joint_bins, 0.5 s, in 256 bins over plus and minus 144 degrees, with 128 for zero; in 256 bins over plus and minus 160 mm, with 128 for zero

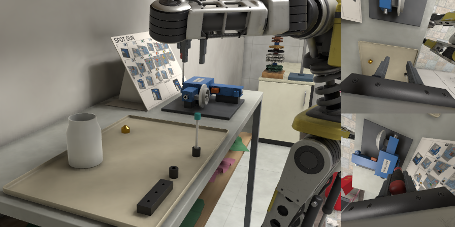R joints 100 -6 -91 46 99 -96 -90, 525 48 233, -2 0 -100, 60 80 -1, 29. L joints 83 63 -66 129 99 -106 -8, 329 231 223, 0 0 -100, -97 -26 0, 46. Torso joints 468. Base. Camera -328 1050 391, 64 -70 -31, -74 -68 1

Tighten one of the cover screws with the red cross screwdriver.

127 128 128 128 127 128 118 44 128 128 128 128 128 128 128 106 127 128 128 128
